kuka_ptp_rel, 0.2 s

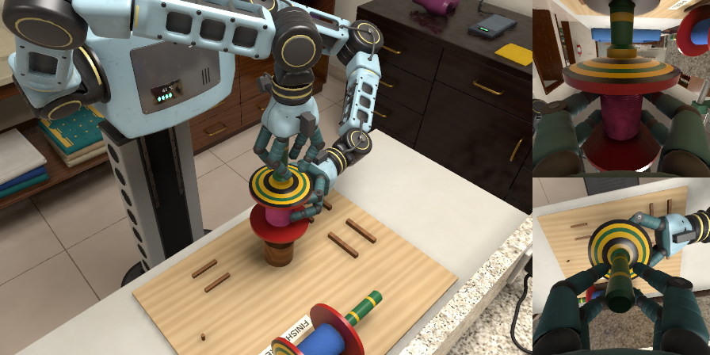R joints 142 6 -126 87 -34 74 155, 439 -2 283, 0 1 -100, 17 99 1, 29, tips 18 -23 131, 19 22 131, -19 15 130, -19 -15 130. L joints 58 58 -86 111 1 33 -30, 419 8 171, 8 -100 0, 100 8 0, 47, tips 19 32 130, 19 -32 131, -19 -31 131, -19 32 131. Torso joints 688. Base. Camera 831 -404 769, -55 49 -68, 66 75 1

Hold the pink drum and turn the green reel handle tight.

R: PTP_REL {A1 -0.33, A2 0.12, A3 0.38, A4 -0.02, A5 -0.40, A6 0.20, A7 -1.67}
R: GRIP(30.3)
R: SET_thumb({thumb_x 0.0, thumb_y -0.2, thumb_z 0.0})
R: SET_index({index_x 0.0, index_y 1.7, index_z 0.1})
R: SET_middle({middle_x 0.0, middle_y 3.7, middle_z 0.6})
R: SET_ring({ring_x 0.0, ring_y -4.1, ring_z 0.5})
L: GRIP(32.2)
